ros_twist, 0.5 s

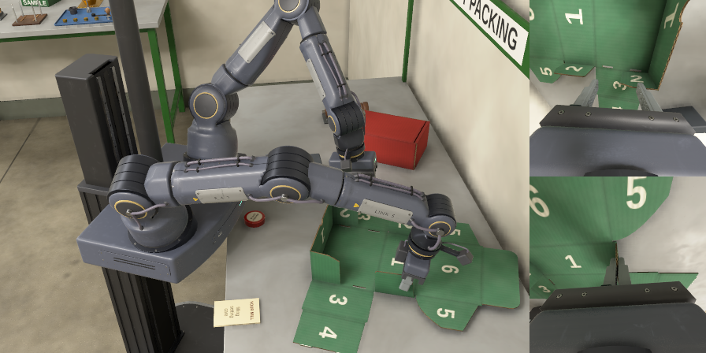R 627 -71 48, -21 7 -98, 2 -100 -7, 2. L 471 149 110, 17 0 -99, -99 -1 -17, 70. Base. Camera 686 -1029 986, -31 77 -56, 94 33 -6

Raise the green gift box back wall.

right_twist: {linear: {x: -0.052, y: -0.008, z: 0.046}, angular: {x: 0.16, y: -0.85, z: 0.06}}
right_gripper: {position: 0.000}
left_twist: {linear: {x: 0.000, y: 0.000, z: 0.000}, angular: {x: 0.00, y: 0.00, z: 0.00}}
left_gripper: {position: 0.071}
cmd_vel: {linear: {x: 0.000, y: 0.000}, angular: {z: 0.000}}
